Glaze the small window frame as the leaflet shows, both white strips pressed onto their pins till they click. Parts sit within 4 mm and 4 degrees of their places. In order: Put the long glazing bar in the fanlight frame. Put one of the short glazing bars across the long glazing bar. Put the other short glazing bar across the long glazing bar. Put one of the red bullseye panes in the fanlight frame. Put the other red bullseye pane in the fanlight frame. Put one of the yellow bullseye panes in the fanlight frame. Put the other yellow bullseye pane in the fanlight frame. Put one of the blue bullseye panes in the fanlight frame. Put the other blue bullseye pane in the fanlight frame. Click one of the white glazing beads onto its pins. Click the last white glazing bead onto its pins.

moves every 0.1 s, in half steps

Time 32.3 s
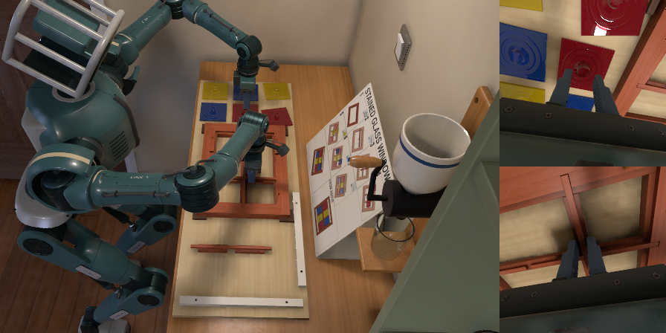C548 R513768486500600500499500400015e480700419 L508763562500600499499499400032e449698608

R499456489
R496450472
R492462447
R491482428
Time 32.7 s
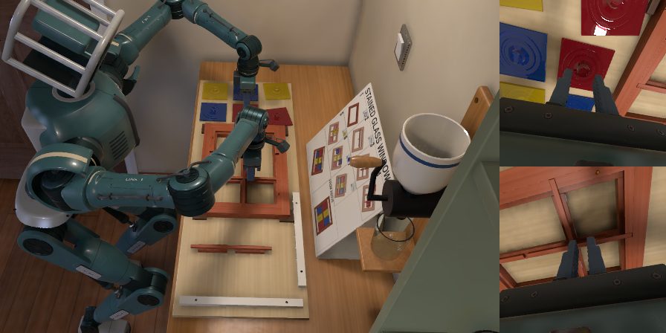C548 R512758478501600501500501400015e478695413 L508763562500600499499499400032e449698608

R489498413
R487500405
R486500403e463498418
R486500403e458498423
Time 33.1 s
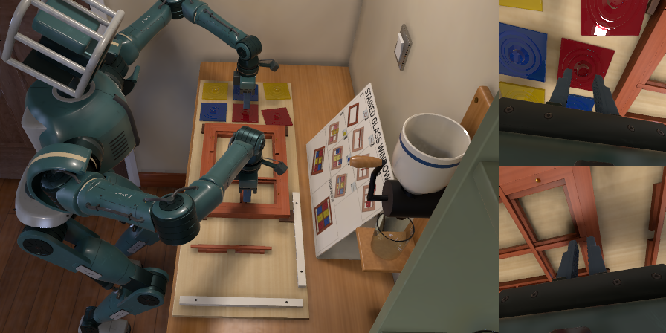C548 R509758460501600501499501400015e471695396 L508763562500600499499499400032e449698608

R486500403e456504426
R486500403e450504429
R487500405
R487500409
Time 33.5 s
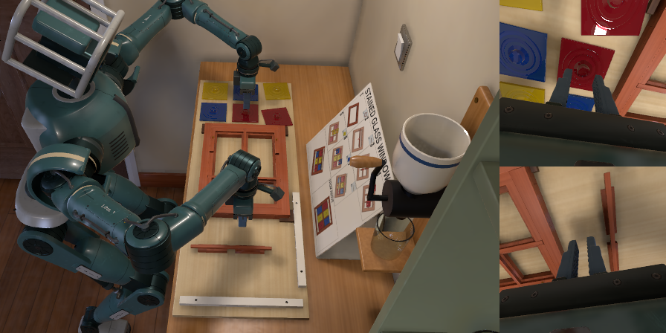C548 R506758437501600501500501400015e461696380 L508763562499600499499499400032e449698608

R489502424
R490506444
R495514466
R499520485
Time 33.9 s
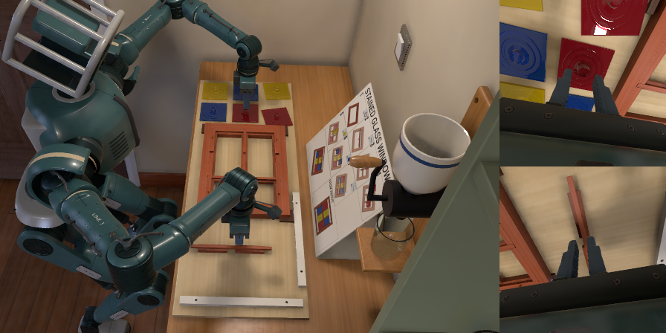C548 R504760427501600501499501400015e453699372 L508763562500600499499499400032e449698608

R501516497
R500510500
hold
hold
